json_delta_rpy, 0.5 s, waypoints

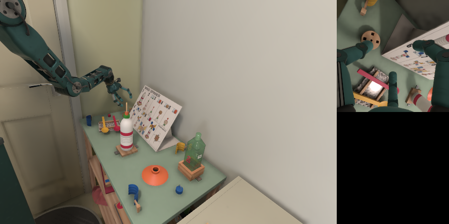R 645 -79 140, 29 -52 -81, -57 -77 29, 81, tips 0 -49 153, 42 24 153, -42 24 152. Base. Camera -305 -602 587, 88 19 -43, 26 -96 11

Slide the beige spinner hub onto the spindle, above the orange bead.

{"arm": {"position": {"x": 0.7, "y": 0.6, "z": -51.9}, "thumb": {"thumb_x": 0.0, "thumb_y": -0.5, "thumb_z": 0.0}, "index": {"index_x": 0.1, "index_y": 0.4, "index_z": 0.0}, "middle": {"middle_x": -0.2, "middle_y": 0.4, "middle_z": 0.0}}}
